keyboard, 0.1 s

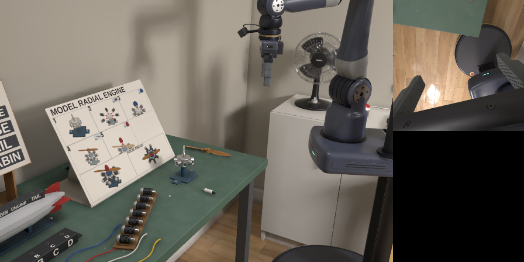R 226 310 1320, 0 100 0, 9 0 100, 110. Base. Camera 625, 1 35 94, 100 -2 0

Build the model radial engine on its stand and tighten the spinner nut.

B -1 2 -0.2
